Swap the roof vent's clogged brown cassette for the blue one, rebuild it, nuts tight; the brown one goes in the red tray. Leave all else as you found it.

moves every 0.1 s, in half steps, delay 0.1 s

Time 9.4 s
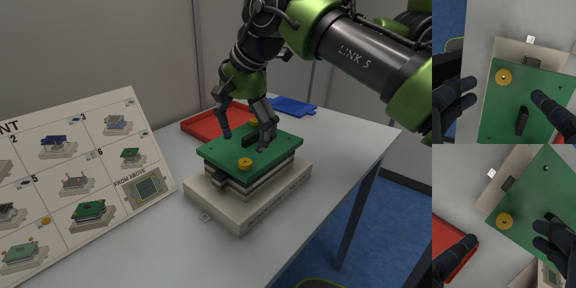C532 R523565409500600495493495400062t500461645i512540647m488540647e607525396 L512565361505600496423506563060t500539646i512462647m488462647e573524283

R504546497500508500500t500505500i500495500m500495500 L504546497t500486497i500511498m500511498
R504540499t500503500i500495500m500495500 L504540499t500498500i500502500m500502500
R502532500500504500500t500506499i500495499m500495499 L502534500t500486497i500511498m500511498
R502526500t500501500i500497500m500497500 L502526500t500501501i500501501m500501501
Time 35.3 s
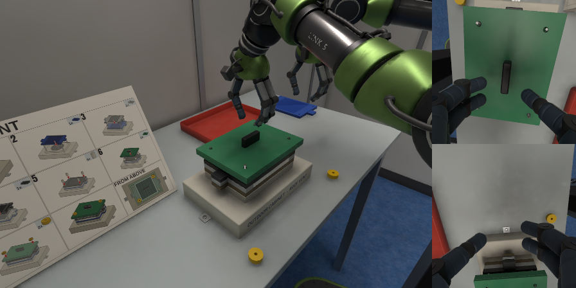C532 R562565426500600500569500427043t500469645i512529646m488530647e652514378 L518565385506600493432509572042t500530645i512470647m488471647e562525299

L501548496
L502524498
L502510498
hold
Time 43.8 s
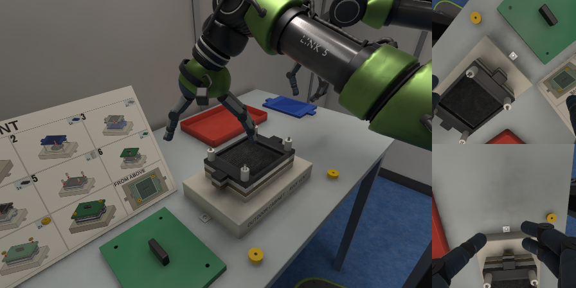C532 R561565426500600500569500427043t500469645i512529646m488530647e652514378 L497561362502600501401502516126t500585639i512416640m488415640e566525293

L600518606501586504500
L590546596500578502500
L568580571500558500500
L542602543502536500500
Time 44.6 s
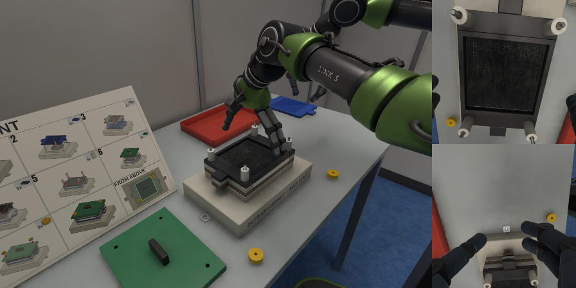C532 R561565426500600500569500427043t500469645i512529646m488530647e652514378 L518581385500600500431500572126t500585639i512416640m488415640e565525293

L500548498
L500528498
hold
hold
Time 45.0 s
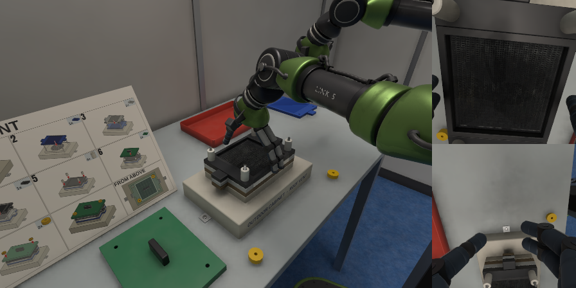C532 R561565426500600500569500427043t500469645i512529646m488530647e652514378 L518589385500600500431500572126t500585639i512416640m488415640e565525293

hold
hold
Rt500491500i500509500m500509500 L502498500t500492505i500508505m500509505
Rt500483500i500517500m500517500 L504498499t500489506i500512506m500513506
Rt500476500i500524500m500524500 Lt500488505i500512505m500512505
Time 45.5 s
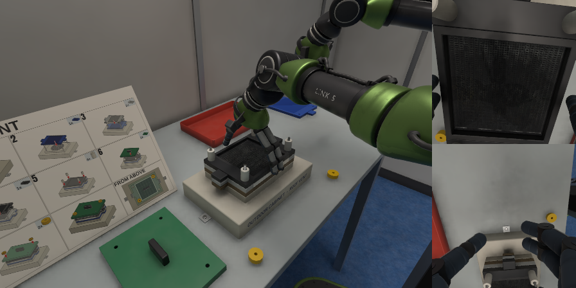C532 R561565426500600500569500427046t500468645i512531646m488531647e652514378 L518590384500600500431500572126t500584640i512417641m488417641e565525293

Rt500474500i500527500m500526500 Lt500496501i500499500m500499500
Rt500473500i500525500m500527500 Lt500491503i500506502m500505502
Rt500473496i500527496m500527496 Lt500480507i500515505m500514505
Rt500478493i500523493m500523493 Lt500473508i500524507m500523507
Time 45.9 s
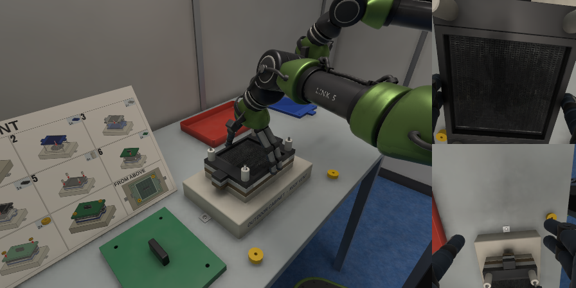C532 R561565426500600500569500427117t500432646i512565647m488567647e652514378 L518589385500600500431500572126t500577643i512421644m488421644e565525293

hold
Rm500507496 Lt500470508i500526508m500526508
Li500526508
hold
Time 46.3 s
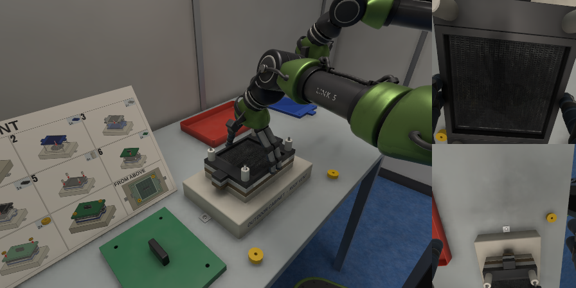C532 R561565426500600500569500427126t500416640i512583641m488584641e652514378 L518589385500600501431500572126t500576644i512423644m488423644e565525293

hold
L500500500
L500496500
L500490498
L500484498
L500478500
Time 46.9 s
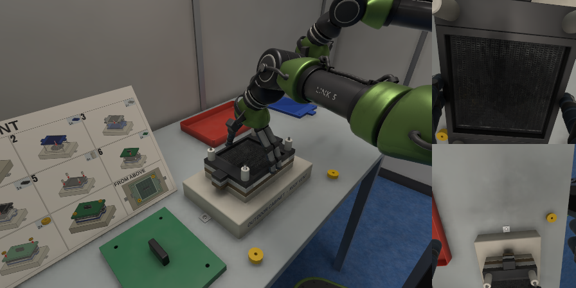C532 R561566426500600500569500427126t500415639i512584641m488584640e652514378 L518588384500600500431500572126t500577644i512423645m488423645e565525293

L502474500
L502474500
L502472498
L500474498
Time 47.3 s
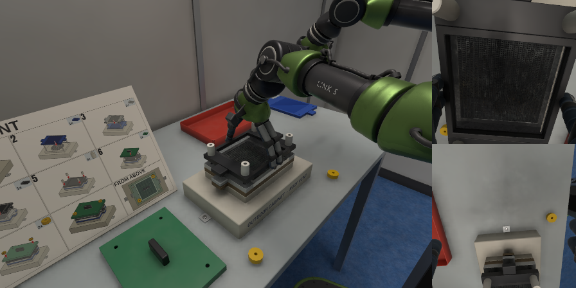C532 R561565426500600500569500427126t500415639i512584641m488584640e652514378 L518584385500600501431500572126t500577644i512423645m488423645e565525293

L500474498
L500474500
L502474500
L502474500
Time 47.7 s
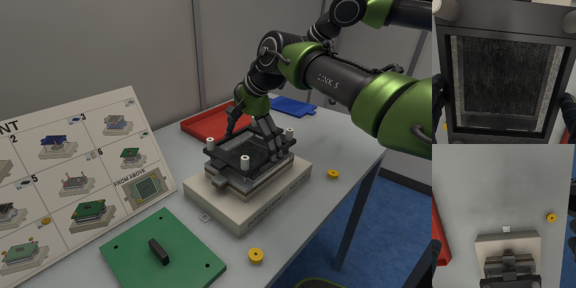C532 R561565426500600500569500427126t500415639i512584641m488584640e652514378 L518580385500600500431500572126t500577644i512423645m488423645e565525293

L502474498
L502476498
L502474498
L500472500
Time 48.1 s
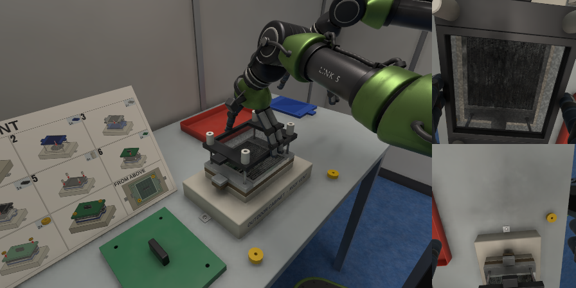C532 R561565426500600500569500427126t500415639i512584641m488584640e652514378 L518576384500600500431500572126t500577644i512423645m488423645e565525293

L500466498
L494452491500498500500
R497498496 L484440480500494500500
R482498481 L459444454500484500500
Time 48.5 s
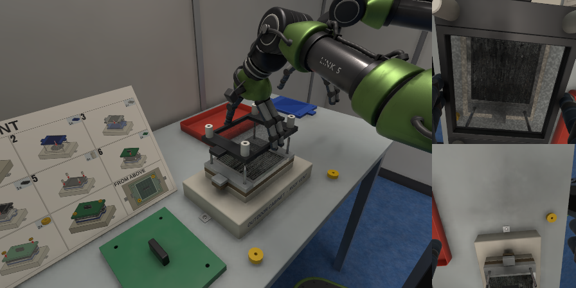C532 R561565426500600500569500427126t500415639i512584641m488584640e652514378 L517570383500600501430500572126t500577644i512423645m488423645e565525293

R463496462 L436460428498474500500
R433492435 L416478407498466500500
R409490413 L409492398498462500500
R392488397 L406500395500460500500
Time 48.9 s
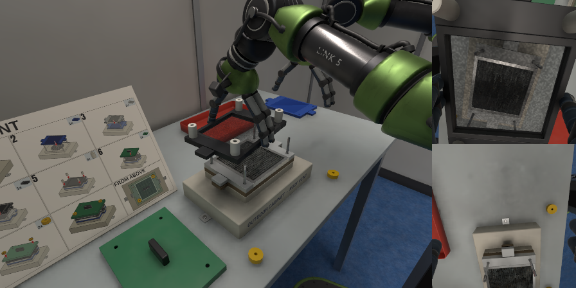C532 R553565417500600500569500427126t500415639i512584641m488584640e649517389 L505565371500600500419500559126t500577644i512423645m488423645e567525290

R383488389 L406504395500460500500
R380488383 L406506395500460500500
R379492381 L404506395498462500500
R382502383 L404506393498462502500
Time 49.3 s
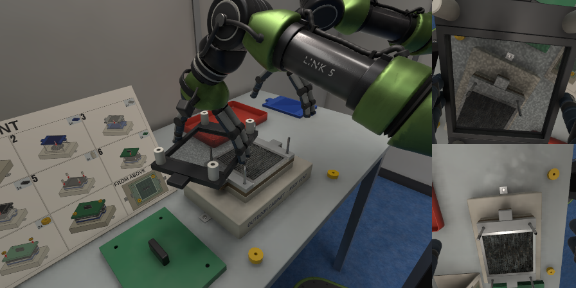C532 R536563402500600500569500427126t500415639i512584641m488584640e635522398 L492566356501600501409501542126t500577644i512423645m488423645e570525290

R389520392 L406506395498462502500
R421556421 L413506400498462502500
R455590453 L423506410498466500500
R484602480 L438504428498474502500
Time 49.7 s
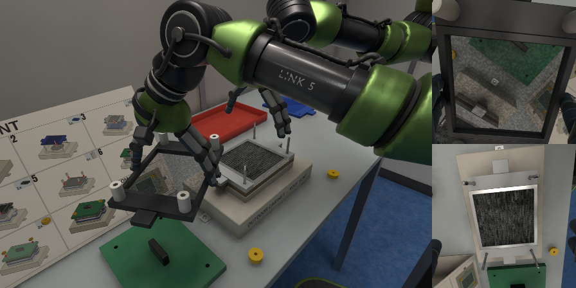C532 R518570385501600501569500427126t500415639i512584641m488584640e612525396 L475567338501600501402501520126t500577644i512423645m488423645e567525294

R497598494 L456502449498480502500
R504588499 L474500470
R504580501 L487498486
R504566501
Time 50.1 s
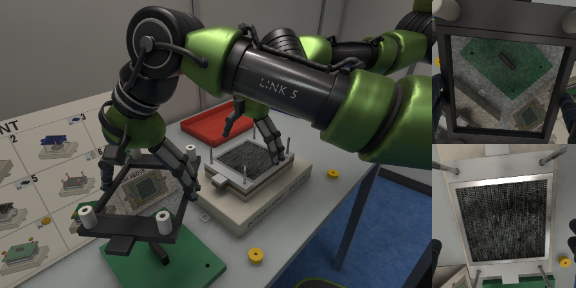C532 R517584384501600500569500427126t500415639i512584641m488584640e612525396 L469568331500600500401500512126t500577644i512423645m488423645e565525296

R502550500
R502530500
hold
hold
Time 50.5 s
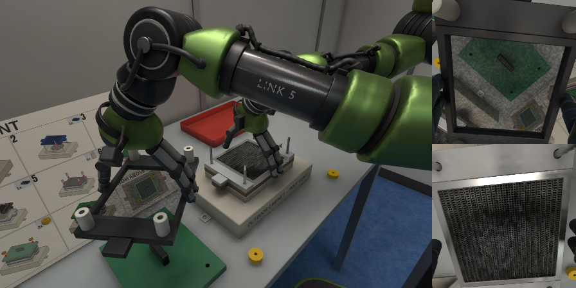C532 R517592384500600500569500427126t500415639i512584641m488584640e612525396 L469568331500600500401500511126t500577644i512423645m488423645e565525296

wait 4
R502498502 L504496501
hold
hold
hold
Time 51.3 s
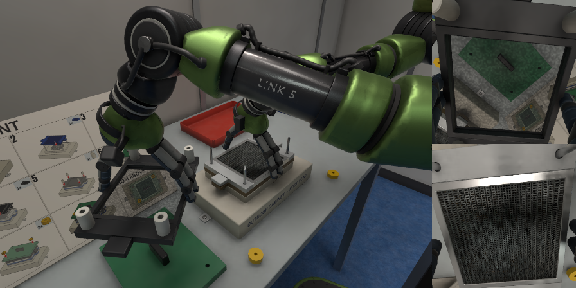C532 R518593384500600500569500427126t500415639i512584641m488584640e612525396 L469568331500600500401500511126t500577644i512423645m488423645e565525296

L502498500
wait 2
R504500499500498500500t500506504i500492505m500491505
Rt500510506i500489506m500488506
Rt500510505i500488505m500488505
R502500500t500507503i500501500m500502499
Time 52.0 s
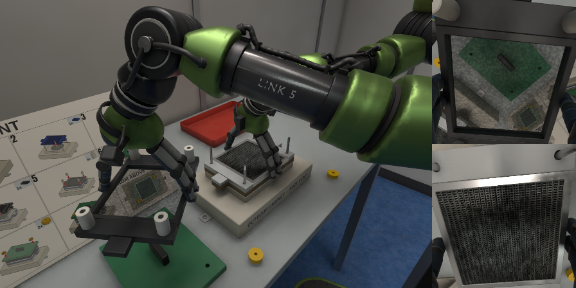C532 R518593384500600500569500428126t500421643i512578644m488578644e612525396 L469568331500600500401500511126t500577644i512423645m488423645e565525296

Rt500508503i500494502m500495502
Rt500518506i500485505m500486505
Rt500526507i500475507m500476507
Rt500526507i500477507m500478507
Rt500530508i500473508m500474508
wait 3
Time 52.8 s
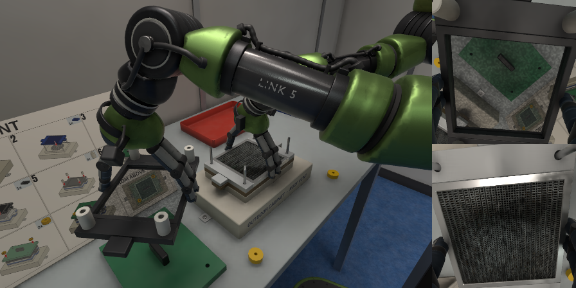C532 R518592384500600500569500428126t500423644i512576645m488576645e612525396 L469568331500600500401500511126t500577644i512423645m488423645e565525296

R502500500
R502498500
R502490500
R502484500
R502476500
R502474500
R502474500
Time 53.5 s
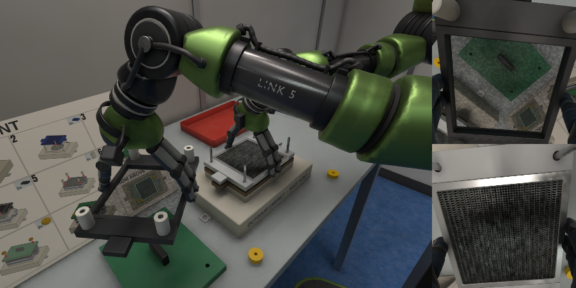C532 R518590384500600500569500428126t500423644i512576645m488576645e612525396 L469568331500600500401500511126t500577644i512423645m488423645e565525296

R502474500
R502474500
R502474500
R502474500
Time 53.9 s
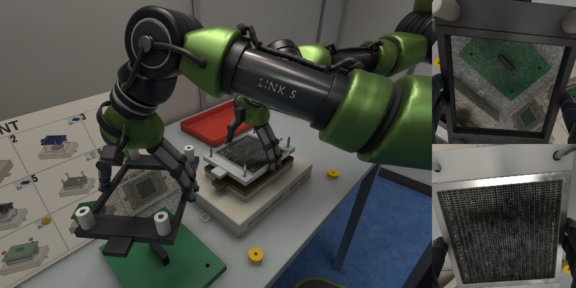C532 R518587384500600500569500428126t500423644i512576645m488576645e612525396 L469568331500600500401500511126t500577644i512423645m488423645e565525296

R502474500
R502474500
R502474500
R502474500
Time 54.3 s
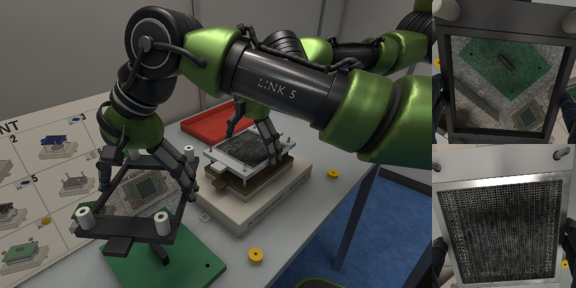C532 R518582384500600500569500428126t500423644i512576645m488576645e613525396 L469568331500600500401500511126t500577644i512423645m488423645e565525296

R502474500
R502474500
R502474500
R502474500
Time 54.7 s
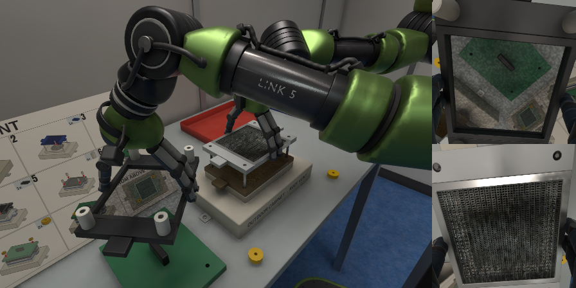C532 R518579384500600500569500428126t500423644i512576645m488576645e613525396 L469568331500600500401500511126t500577644i512423645m488423645e565525296

R502472502
R504458501500502500500
R509442506500506500500
R532428529500524500500
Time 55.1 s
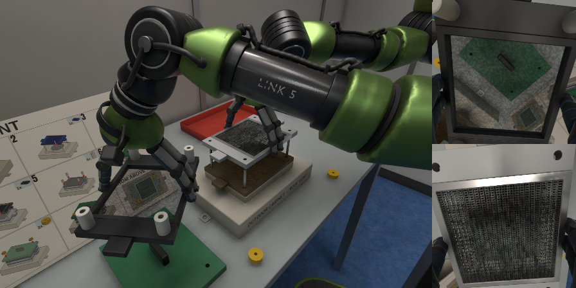C532 R518573384500600500569500428126t500423644i512576645m488576645e612525396 L469568331500600500401500511126t500577644i512423645m488423645e565525296

R559424557500544500500
R586438584500564500500
R603460601500578500500
R613482610500586500500
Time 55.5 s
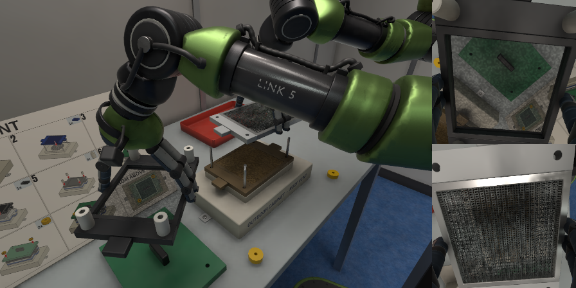C532 R527562393500600499549500413126t500423644i512576645m488576645e619525398 L469568331500600500401500511126t500577644i512423645m488423645e565525296

R616500613502588500500
R616522613502588498500
R613544612502586498500
R606576603502582498500
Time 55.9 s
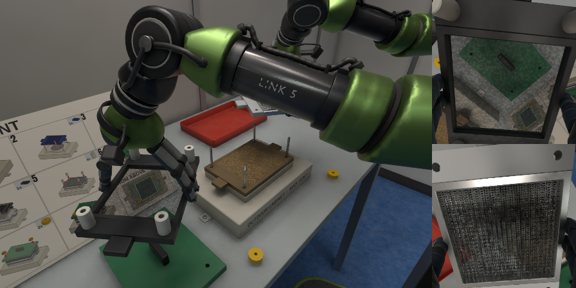C532 R544563412500600499503499400126t500423644i512576645m488576645e631523396 L469568331500600500401500511126t500577644i512423645m488423645e565525296

R596602593502574500500
R583628579502562500500
R573644568502554500500
R565654559502548498500
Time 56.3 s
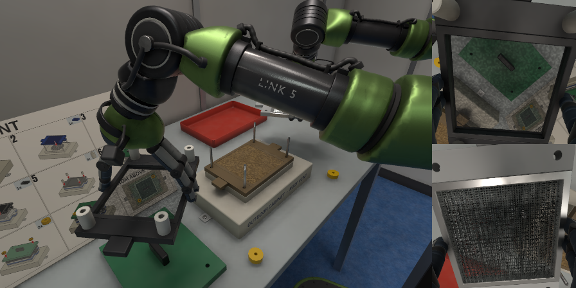C532 R557577425500600499467499406126t500423644i512576645m488576645e636522391 L469568331500600500401500511126t500577644i512423645m488423645e565525296

R560654552502542498500
R547638538502532500500
R533616527500522500500
R519586513m500476507
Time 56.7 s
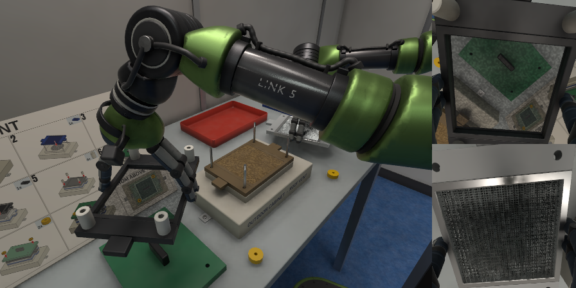C532 R567603435500600499444500417126t500423644i512576645m488576645e632523386 L469568331500600500401500511126t500577644i512423645m488423645e565525296

R511558504
R504532501
R504514499
hold
